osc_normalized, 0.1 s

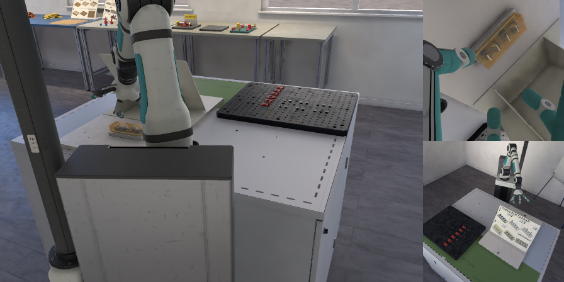R 591 254 161, 52 24 -82, 83 -36 42, 72, tips 0 -44 146, 113 -37 129, 26 35 146, -25 36 146, -111 -36 131. Base. Camera -578 -144 624, 89 9 -45, 8 -100 -4

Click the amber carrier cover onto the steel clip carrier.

done
